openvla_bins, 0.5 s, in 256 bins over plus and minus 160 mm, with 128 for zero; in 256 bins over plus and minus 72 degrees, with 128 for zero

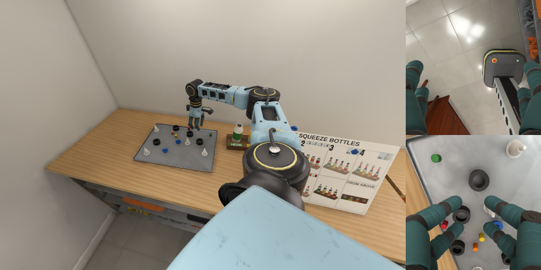R -33 -53 765, 0 72 69, -36 65 -67, 25, tips 19 -20 132, 19 21 131, -19 20 131, -19 -20 131. L -526 346 160, 0 72 70, 58 -57 58, 112, tips 19 66 131, 19 -66 131, -19 -66 131, -19 66 131. Base. Head -54 44. Camera 625, 0 -72 -70

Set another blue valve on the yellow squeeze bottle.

43 152 137 128 111 112 57 128 128 128 128 128 128 128 128 128 128 128 128 128 128 128 128 128 128 255 128 128 128 128 128 128 128 128 128 128 128 128 128 128 128 128 128
